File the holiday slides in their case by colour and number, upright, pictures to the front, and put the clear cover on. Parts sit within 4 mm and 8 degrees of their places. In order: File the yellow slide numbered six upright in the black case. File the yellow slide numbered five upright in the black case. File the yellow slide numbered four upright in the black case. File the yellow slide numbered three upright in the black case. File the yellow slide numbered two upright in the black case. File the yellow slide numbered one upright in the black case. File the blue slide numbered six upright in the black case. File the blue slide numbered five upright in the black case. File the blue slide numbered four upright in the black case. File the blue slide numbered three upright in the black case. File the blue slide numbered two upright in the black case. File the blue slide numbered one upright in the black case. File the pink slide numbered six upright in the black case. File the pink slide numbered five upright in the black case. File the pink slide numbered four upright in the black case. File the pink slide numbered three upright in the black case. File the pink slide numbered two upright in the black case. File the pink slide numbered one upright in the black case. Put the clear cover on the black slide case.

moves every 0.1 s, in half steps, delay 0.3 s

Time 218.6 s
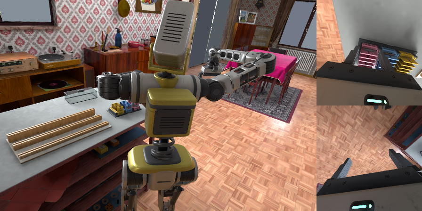C526 R588601542500600500402500482110e632543485 L477655569500600500425500434053e436596510

L500470500
L500452500
L498444500
L498454500
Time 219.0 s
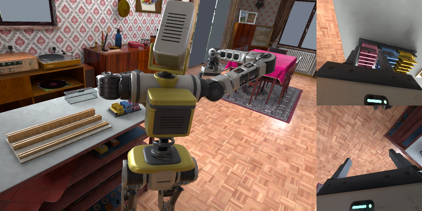C526 R588601542500600500402500482110e632543485 L477655569500600500425500434053e436595510

L500472500
L500486500
hold
hold
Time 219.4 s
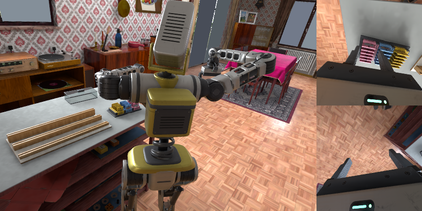C526 R588601542500600500402500482110e632543485 L477644569500600500425500434053e435591511

hold
hold
B500500494
B500500484
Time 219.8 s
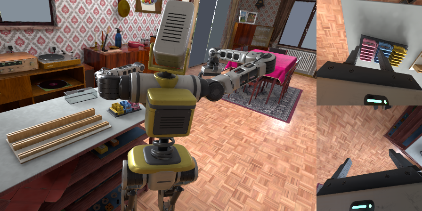C526 R588601542500600500402500482110e632543485 L477642569500600500425500434053e435590511

L502500500 B500500471
R502500500 L504500499 B500500459
B500500448
R502500498 L502500502 B500500440
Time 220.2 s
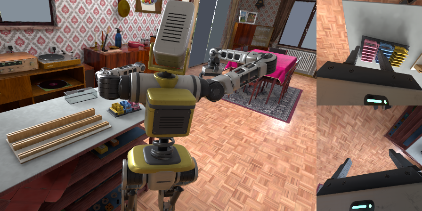C526 R589601540500600500401500484110e633543483 L480642570500600500424500435053e436590512

R502500498 B500500432
B500500427
B500500424
L500500500 B501500423
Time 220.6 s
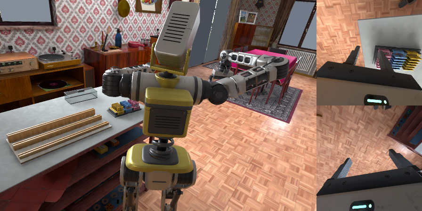C526 R604601528500600500400500499110e638543465 L500642574500600500415500447053e448590523

B501500424
B500500427
B500500433
B500500440
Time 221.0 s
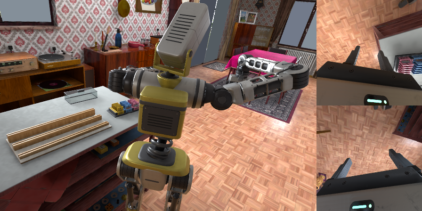C526 R621601506500600500402500521110e641543437 L530642574500600500405500468053e469590537

B500500450
L498500500 B500500460
B500500472
R498500502 B500500484
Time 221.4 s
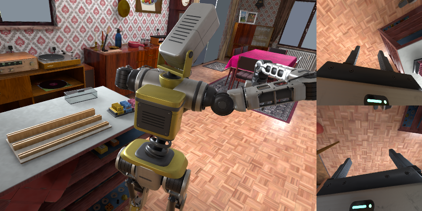C526 R633601484500600500409500541110e637543412 L557642569500600500401500487053e490590544

R499500504 L496500503
hold
hold
L502500498
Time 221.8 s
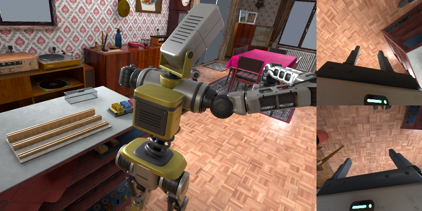C526 R636601473500600500413500549110e634543401 L569642564500600500400500497053e499590546

hold
hold
hold
L484500502
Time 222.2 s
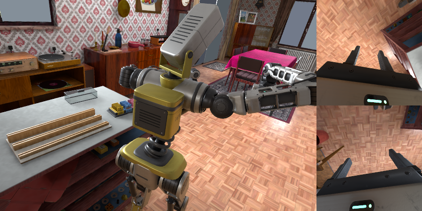C526 R636601473500600500413500549110e634543401 L568642564500600500400500496053e498590546

L464498505
L435496509500498500500
L411496513502494500500
L395496517502492500500
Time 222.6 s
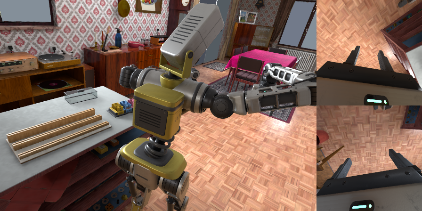C526 R636601473500600500413500549110e634543401 L566642565500600500400500497053e497591547

L393496517502490502500
L393496516504488501500e397492501
L393496516504486501500
L391496518504486501500
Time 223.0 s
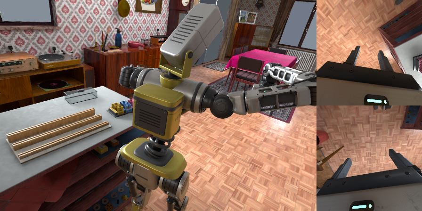C526 R636601473500600500413500549110e634543401 L547641568500600502400501492053e480592550

L393496516502486502515
L393494516504486501500
L393496516504488501500
L391496518504488501500
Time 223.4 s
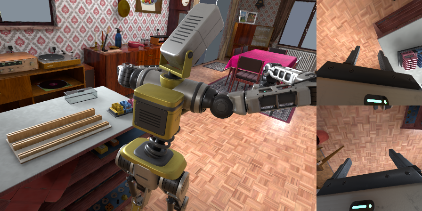C526 R636601473500600500413500549110e634543401 L524640572500600505402501482056e458591549

L391496518502486502500
L393494517505486503500
L393496516505488503500
L391496516504486501500
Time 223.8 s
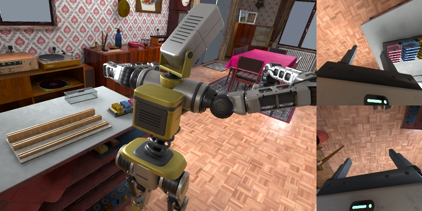C526 R636601473500600500413500549110e634543401 L500639575498600508404501473068e438588542

L393496517504486501500
L393494517505488503500
L391496516503488504500
L391496516502486502500
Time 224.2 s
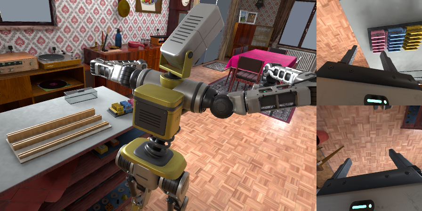C526 R636601473500600500413500549110e634543401 L477638579496599511407501463068e422583532

L391496518504486501500
L393494517505486503500
L393496516505486503500
L391496516505486503500
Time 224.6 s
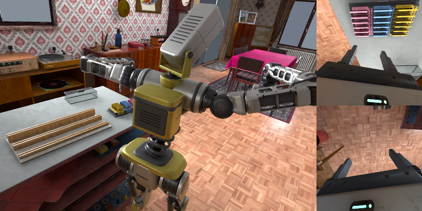C526 R636601473500600500413500549110e634543401 L457637582494599513410500455068e413576521

L391496516505488503500
L391494516505488503500e486494476
L391494516505486503500
L393494517505486503500
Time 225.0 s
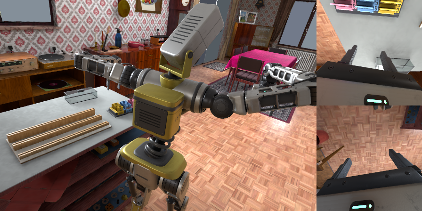C526 R636601473500600500413500549110e634543401 L430636586490598516416500445068e408571513

L391496516503488504500
L393496516505488503500
L393498516505488503500
L393500516503490504500
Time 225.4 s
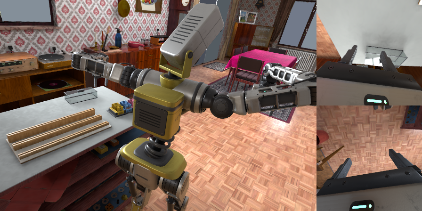C526 R636601473500600500413500549110e634543401 L407635590486598517422500438068e406570510

L395506515503492504500
L413516513
L435524509
L465524507
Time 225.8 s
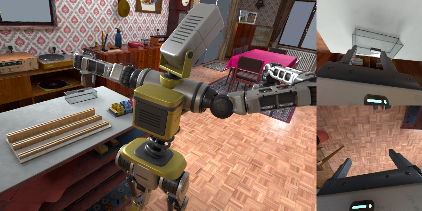C526 R636601473500600500413500549110e634543401 L384635593483597518427500432068e407571512

L488520504
L498512500
hold
hold
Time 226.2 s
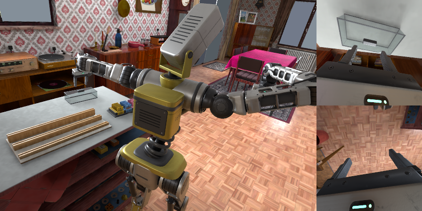C526 R636601473500600500413500549110e634543401 L372639595482597519428500431068e411576520

hold
L500512500
L500526502
L500536502
L500540502
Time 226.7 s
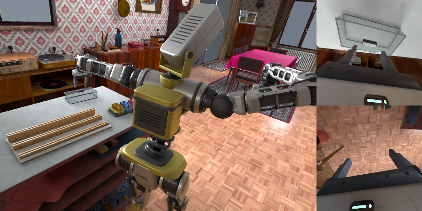C526 R636601473500600500413500549110e634543401 L372640595482597519428500431068e412576520

L500534500
L500524500
L498512500500498500500
hold
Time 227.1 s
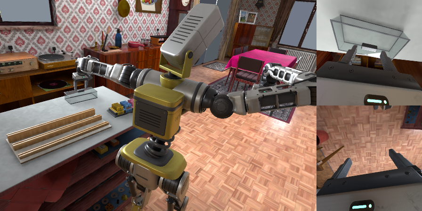C526 R636601473500600500413500549110e634543401 L372647596482597519428500431068e413579522

hold
L500498500500500500473
hold
hold
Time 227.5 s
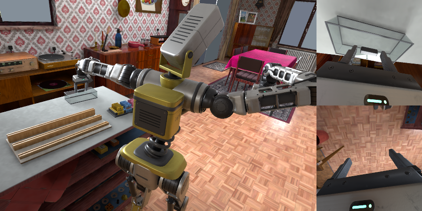C526 R636601473500600500413500549110e634543401 L372651596482597519428500430068e414580523

hold
hold
L500500500500500500490
hold
hold
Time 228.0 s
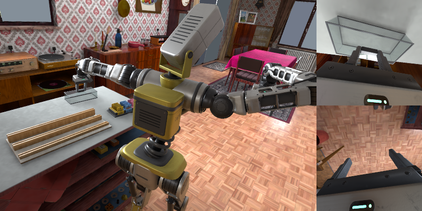C526 R636601473500600500413500549110e634543401 L372651596482597519428500430048e414580523

L500482500
L504462499
L517436493
L534422487
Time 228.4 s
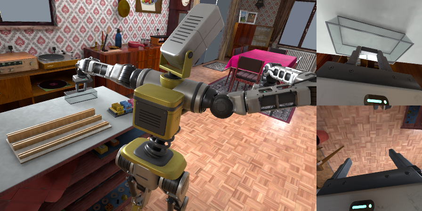C526 R636601473500600500413500549110e634543401 L372651596482597519428500430048e414580523

L558430480500502500500
L579452472
L592474468500502500500
L596486466e483478454
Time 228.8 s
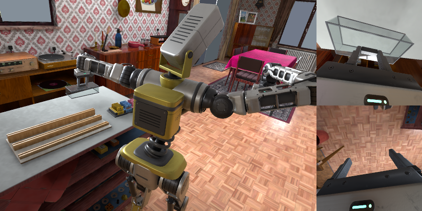C526 R636601473500600500413500549110e634543401 L377637594482597519428500430048e410574517

L598494466500502498500e487490466
L598498466e493488477
L598502468500502498500e496488484
L598502466e497498490
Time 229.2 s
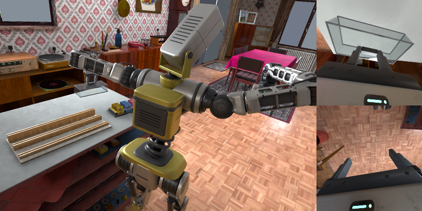C526 R636602473500600500413500549110e634543401 L396632587481596519427500431048e405567506

L596500468500502498500e500502500
L596500466
L598502466498502500500
L598500466500502500500
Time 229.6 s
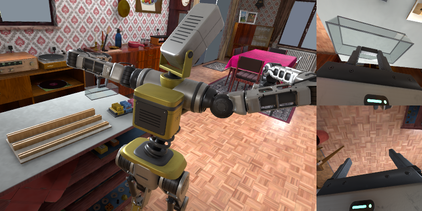C526 R636601473500600500413500549110e634543401 L417631579482596520427500432048e403565502

L596502466500504500500
L594502466
L588506469
L579508474
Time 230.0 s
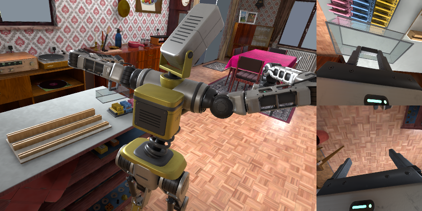C526 R636601473500600500413500549110e634543401 L438632572482596520426500433048e404566504

L554512482
L527514490
L508510497
L502504500
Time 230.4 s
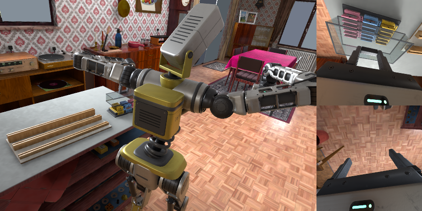C526 R636601473500600500413500549110e634543401 L456633566482596520425500434048e407570512

hold
hold
hold
L500502500
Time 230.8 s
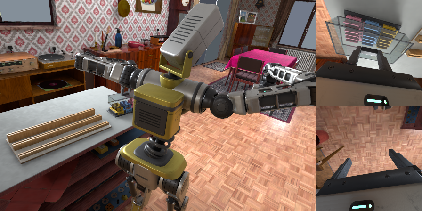C526 R636601473500600500413500549110e634543401 L458635565483597520425500434048e408572514

L498506500
L498508498
L500510498
L500510498
L500510500
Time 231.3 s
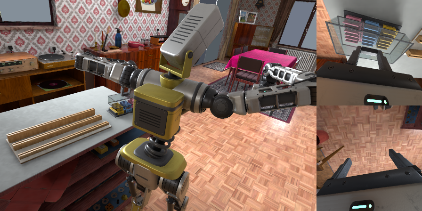C526 R636601473500600500413500549110e634543401 L458636565483597519425500434048e408572514

L500510500
L500510500
L500510500
L500508500
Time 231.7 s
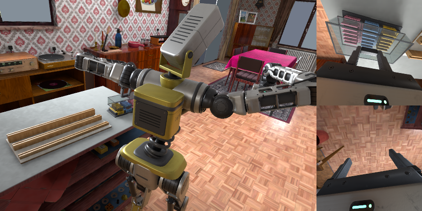C526 R636601473500600500413500549110e634543401 L458639565483597519425500434048e408572514

L500508500
L500510500
L500510500
L502510500
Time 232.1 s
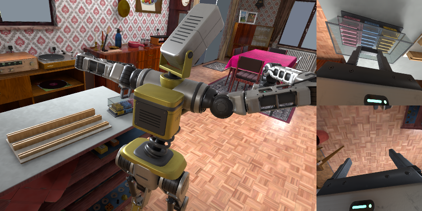C526 R636601473500600500413500549110e634543401 L457641565483597519425500434048e408572515

L500510500
L500510500
L500510500
L500510500
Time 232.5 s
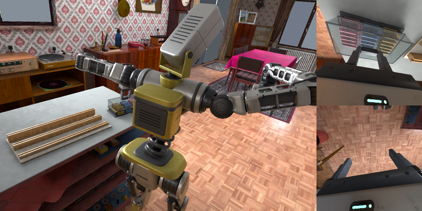C526 R636601473500600500413500549110e634543401 L458643565483597519425500434048e409573515

L500508500
L500508500
L500510498
L500510498
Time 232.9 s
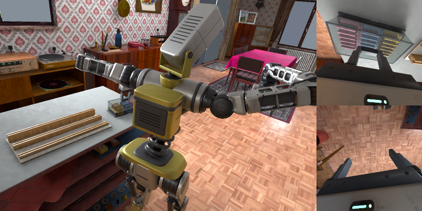C526 R636601473500600500413500549110e634543401 L457646565483597520425500434048e409573516

L500510500
L500508502
hold
hold
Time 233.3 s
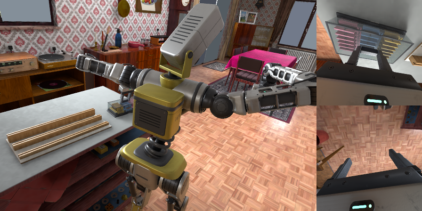C526 R636601473500600500413500549110e634543401 L457648565483597519425500434048e409574516

L500500500
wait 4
L500500500500500500518
hold
hold
hold
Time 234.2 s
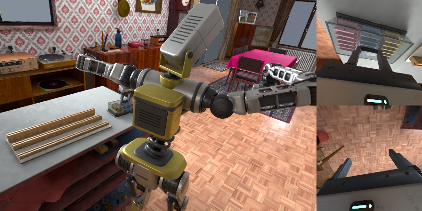C526 R636601473500600500413500549110e634543401 L457649565483597519425500434048e409574516

L500494500
L500484500
L500468500
L502452498
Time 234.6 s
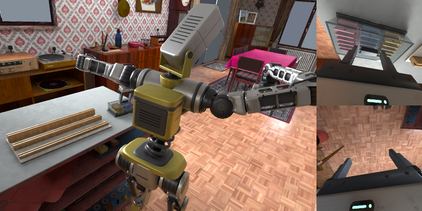C526 R636601473500600500413500549110e634543401 L457649565483597519425500434066e409574516

L505436491
L509422480
L512420472
L515430465
